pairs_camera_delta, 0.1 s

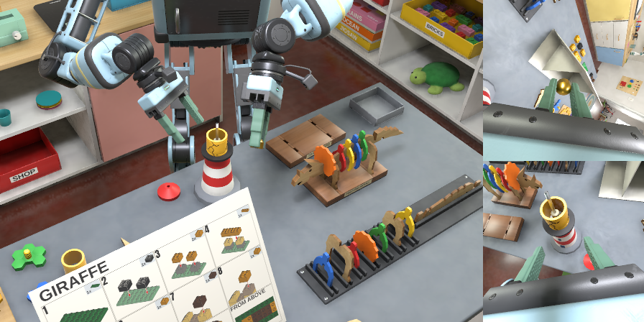R -123 -76 1363, 56 78 28, -50 59 -63, 70. L 31 -38 1163, -15 99 -2, -27 -7 -96, 24. Base. Camera 1064, 2 -72 -69

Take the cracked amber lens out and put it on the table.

R: position x=+29 y=-15 z=-31 rotation rx=-0.2 ry=+1.4 rz=+0.7 | L: position x=+0 y=+0 z=+0 grip=-24 | base forward=+0 left=+0 turn_left=+0.0
